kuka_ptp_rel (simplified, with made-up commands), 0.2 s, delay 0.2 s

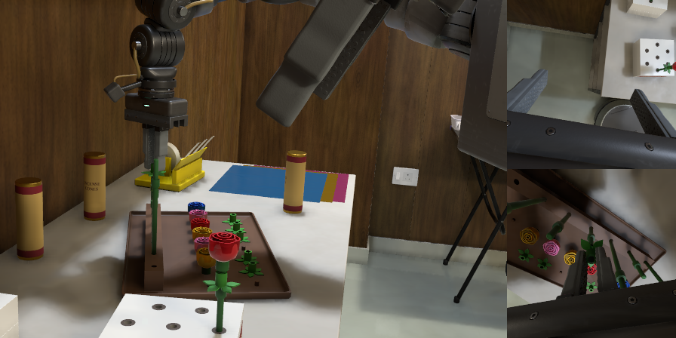R joints 109 48 -126 82 -70 16 -100, 555 -467 171, 0 0 -100, 68 -73 0, 13. L joints -30 128 49 122 -56 15 134, 509 312 409, 45 -22 -87, -45 -89 0, 110. Torso joints 784. Base. Camera 617 683 451, -20 -95 -24, -98 19 6

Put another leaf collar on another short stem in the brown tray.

R: PTP_REL {A1 -0.68, A2 0.04, A3 0.04, A4 -0.09, A5 0.50, A6 -0.28, A7 0.03}
R: GRIP(10.4)
L: PTP_REL {A1 -0.03, A2 0.07, A3 0.02, A4 -0.03, A5 0.02, A6 0.00, A7 0.03}
